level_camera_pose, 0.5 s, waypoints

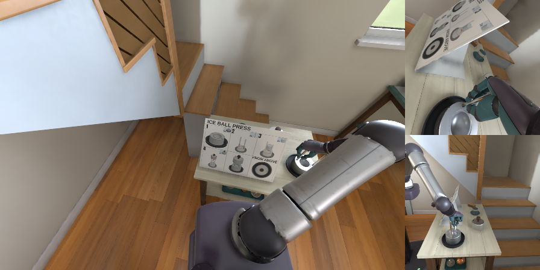R 541 740 411, 0 100 0, -71 0 70, 0, tips 14 38 124, 24 53 125, 6 50 124, -10 43 56, -22 42 51. Base. Camera 840, 0 80 60, 100 0 0
R635685353500600500429500570000t500500500i500500500m500500500r500500500l500500500 B500500500

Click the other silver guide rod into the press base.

R635685353500600500428500569011t500494500i500508501m500508501 B500500501
